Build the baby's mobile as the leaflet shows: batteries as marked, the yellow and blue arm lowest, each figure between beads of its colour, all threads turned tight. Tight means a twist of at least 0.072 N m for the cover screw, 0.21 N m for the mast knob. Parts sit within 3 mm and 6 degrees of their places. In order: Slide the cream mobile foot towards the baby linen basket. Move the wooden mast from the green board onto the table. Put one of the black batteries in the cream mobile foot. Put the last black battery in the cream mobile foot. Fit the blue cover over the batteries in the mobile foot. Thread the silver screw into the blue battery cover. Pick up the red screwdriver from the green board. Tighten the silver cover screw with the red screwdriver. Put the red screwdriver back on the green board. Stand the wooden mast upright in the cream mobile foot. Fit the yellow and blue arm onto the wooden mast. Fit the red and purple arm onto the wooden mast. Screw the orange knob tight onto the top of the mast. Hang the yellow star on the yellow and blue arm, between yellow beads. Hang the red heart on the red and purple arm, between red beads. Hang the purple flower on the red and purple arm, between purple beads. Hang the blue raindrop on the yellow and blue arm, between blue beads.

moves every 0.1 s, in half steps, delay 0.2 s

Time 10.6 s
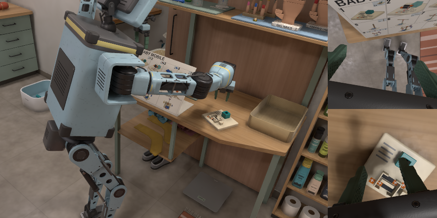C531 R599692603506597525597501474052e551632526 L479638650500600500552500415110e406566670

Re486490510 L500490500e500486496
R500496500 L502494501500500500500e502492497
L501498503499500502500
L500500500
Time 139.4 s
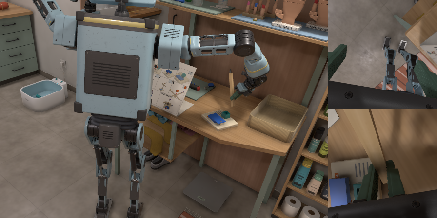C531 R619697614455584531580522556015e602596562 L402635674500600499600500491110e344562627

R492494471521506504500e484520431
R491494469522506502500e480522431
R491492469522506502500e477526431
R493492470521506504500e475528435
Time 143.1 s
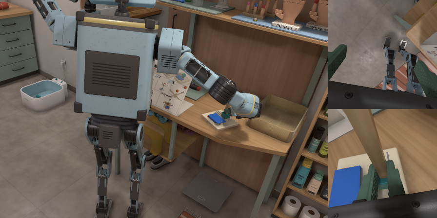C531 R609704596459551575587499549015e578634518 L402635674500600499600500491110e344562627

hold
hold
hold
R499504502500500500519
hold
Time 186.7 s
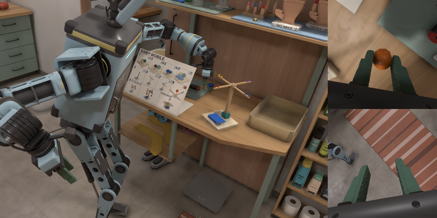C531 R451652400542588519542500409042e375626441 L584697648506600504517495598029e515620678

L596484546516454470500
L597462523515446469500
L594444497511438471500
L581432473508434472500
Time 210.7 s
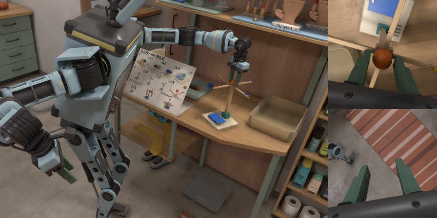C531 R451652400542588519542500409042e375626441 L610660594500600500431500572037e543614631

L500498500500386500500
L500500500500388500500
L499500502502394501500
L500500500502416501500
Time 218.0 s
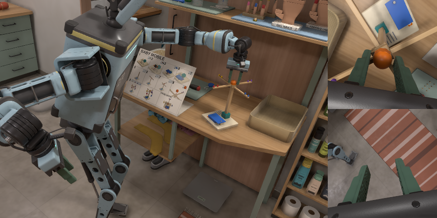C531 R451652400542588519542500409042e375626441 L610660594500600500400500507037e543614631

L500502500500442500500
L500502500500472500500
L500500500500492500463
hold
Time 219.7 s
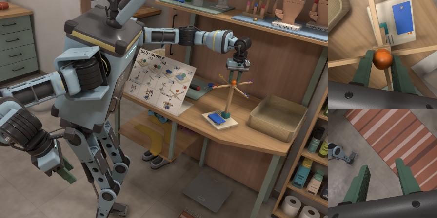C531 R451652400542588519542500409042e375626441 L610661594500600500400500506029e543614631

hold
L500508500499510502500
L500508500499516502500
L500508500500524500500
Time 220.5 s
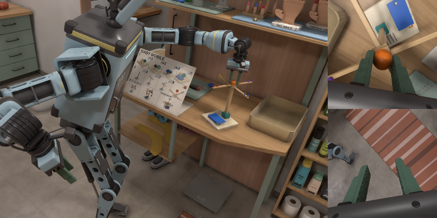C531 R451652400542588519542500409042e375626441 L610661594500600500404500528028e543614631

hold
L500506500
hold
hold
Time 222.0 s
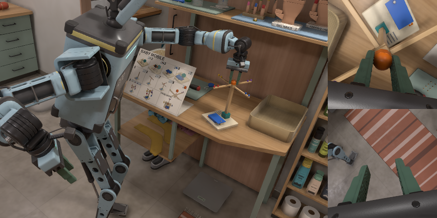C531 R451652400543588519542500409042e375626441 L610661594500600500404500529027e543613631

hold
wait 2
L500498500
L500492500
L499478502
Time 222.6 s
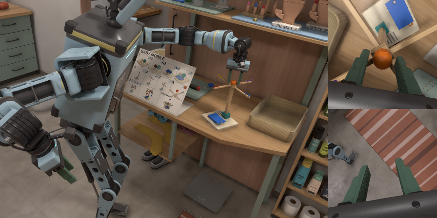C531 R451652400542588519542500409042e375626441 L610661594500600500404500529042e543613631

L500466507504502500500
L505464527517510499500
L510474549532518499495
L513496577547528501500
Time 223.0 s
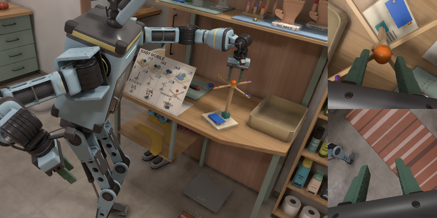C531 R451652400542588519542500409042e375626441 L610656595500600501404500529042e543611630

L514518598553536505500
L509534610547542511500
L504542614536544518500
L496552608520544524500
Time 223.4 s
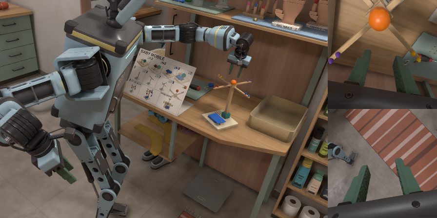C531 R451652400542588519542500409042e375626441 L613656613503593536414484549037e543609630

L488560601506544528500
L480566596491544530500
L470570592481544530500
L462570587474546526500
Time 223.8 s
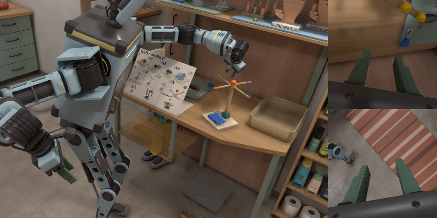C531 R451652400542588519542500409042e375626441 L612666633501588547435465568037e541613638

L455568583469548523500
L448564579469552519500
L440560576471556512500
L432554575477560507500
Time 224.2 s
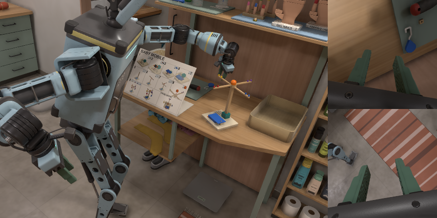C531 R451652400543588519542500409042e375626441 L603683655496596528475471592037e530620661

L427546575483562501500
L422540571488564497500
L416534570493566493500
L410528568501568491500
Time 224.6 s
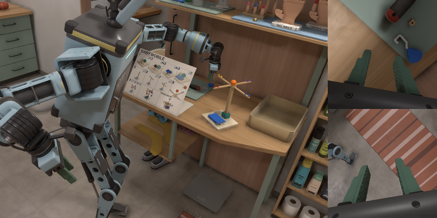C531 R451652400543588519542500409042e375626441 L591693669500599515514485598037e517622676

L406524566506568490500
L406518564512570489500
L404514562516570489500
L402508561521570492500
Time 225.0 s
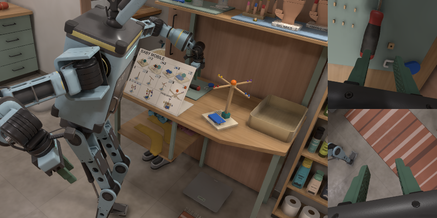C531 R451652400543588519542500409042e375626441 L571699683513598512558483579037e493620691

L400504562525570494500e381470517
L399500559525570497500
L397498558527572503500
L394496559530572509500
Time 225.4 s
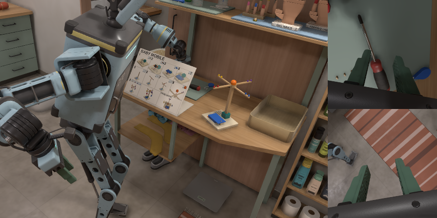C531 R451652400542588519542500409042e375626441 L547701698529594516590467530037e461612698

L396494557529570514500e419458487
L397492555523568519500e432456483
L398492557520568524500
L406492552513562527500e484442485
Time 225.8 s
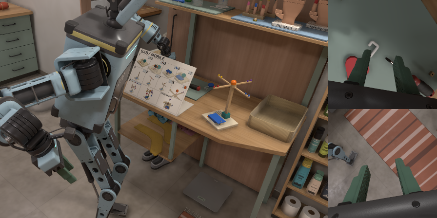C531 R451652400543588519542500409042e375626441 L528700709533592519594471480037e447605696

L414492547510556530500e496452488
L429494538505546527500
L447498528501534522500
L469500516500520514500
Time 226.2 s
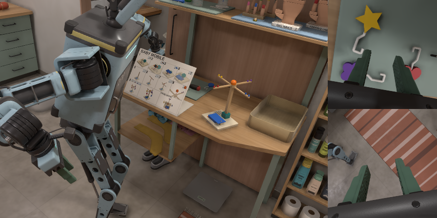C531 R451652400542588519542500409042e375626441 L505698722522596516575494434037e440593692

hold
hold
hold
L500500500
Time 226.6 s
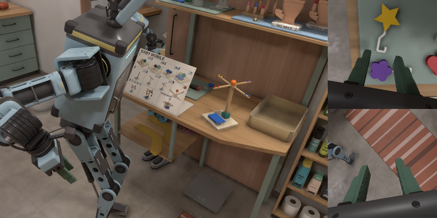C531 R451652400542588519542500409042e375626441 L500698725516598514567500426037e440593692

L500502500
L499512502502500497500
L502526501507500493500
L503542499511498490500
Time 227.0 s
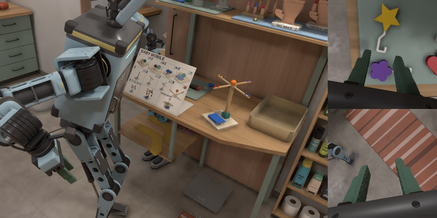C531 R451652400542588519542500409042e375626441 L500699725516598514567500426037e440593692

L501552498512498489500e515520510
L500552500509498489500
L503546499507498493500
L500540500
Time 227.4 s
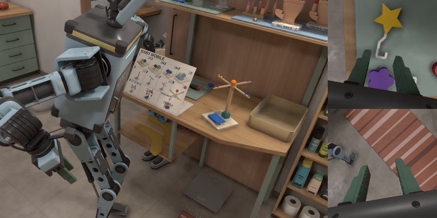C531 R451652400543588519542500409042e375626441 L500708724523595521568500426037e443595694

L500532500
L500522500
L500514500
hold
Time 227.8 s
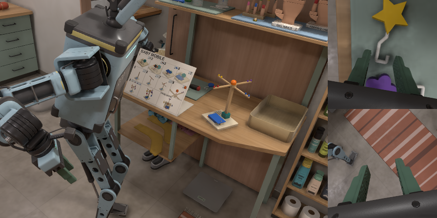C531 R451652400542588519542500409042e375626441 L500716724525594524568500427037e445601695

hold
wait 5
L500500500500500500492
hold
hold
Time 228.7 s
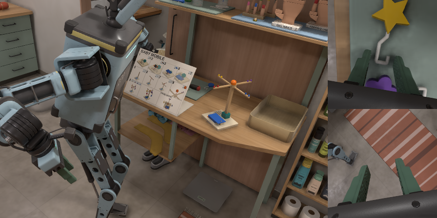C531 R451652400542588519542500409042e375626441 L500717724525594524568500427037e446602696

L501500498500500500492
hold
L500500500500500500492
hold
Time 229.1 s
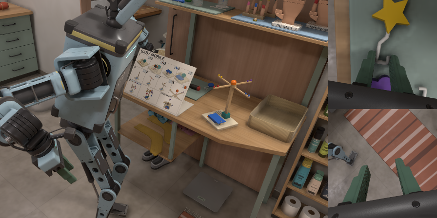C531 R451652400542588519542500409042e375626441 L500717724525594524568500427023e446602696

L500500500500500500492
L500498500
L500492500
L500480500
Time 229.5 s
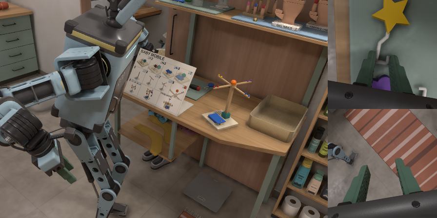C531 R451652400542588519542500409042e375626441 L500717724525594524568500427023e446602696

L502464497498500499500
L509450494495498497500e483468489
L528446478488494493500e485472490
L552448462480490490500e490480494
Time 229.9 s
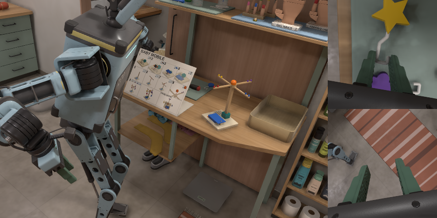C531 R451652400542588519542500409042e375626441 L501710724526594522569498427023e443597694

L576456444470486484500e496500500
L590466429460482477500e498518503
L594468418456480477500e501530506
L593466412453480480500e505536508
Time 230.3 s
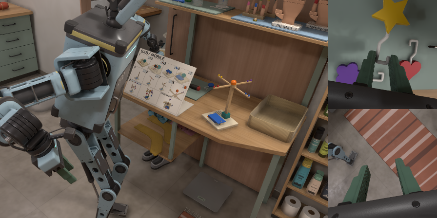C531 R451652400542588519542500409042e375626441 L516700712535594506574476437023e442596694

L590466410454484487500
L588468409454488495500
L584474408457490504500
L580476406461494513500
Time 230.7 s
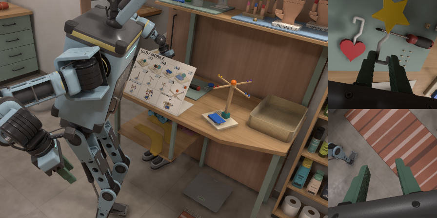C531 R451652400543588519542500409042e375626441 L535693693544587479578451460023e446604696

L578478405463496522500
L577478404463496529500
L574476405466494535500
L571472405466492540500
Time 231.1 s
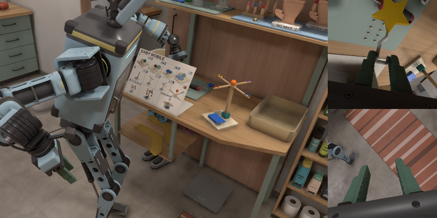C531 R451652400542588519542500409042e375626441 L552688673532584456586455477023e464610698

L567462405466486543500
L564454406465480544500
L561446403461474539500
L559438402459466531500
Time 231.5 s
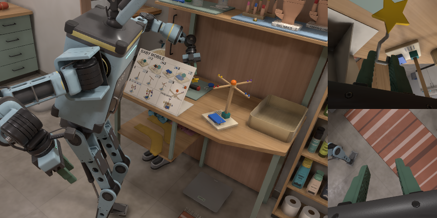C531 R451652400542588519542500409042e375626441 L566680652511577437598481494023e486618694

L558434404459460517500
L558432404456456503500
L554436406455456493500e499494502
L550440416459460486500e496496502
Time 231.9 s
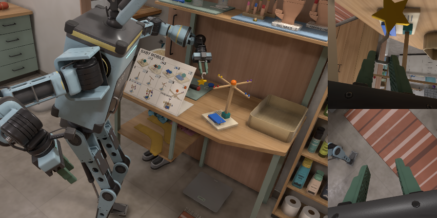C531 R451652400542588519542500409042e375626441 L579666631521557420597499524023e494621691

L538456439469468485500
L524474461480478487500
L512488484
hold
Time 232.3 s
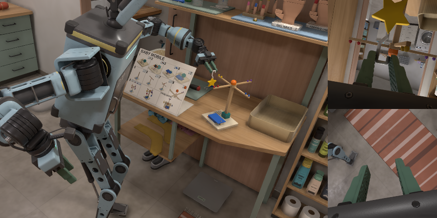C531 R451652400542588519542500409042e375626441 L587656617542536416589500545023e494621691

L500498500498500499500
L500500500
hold
L500502500502500501500
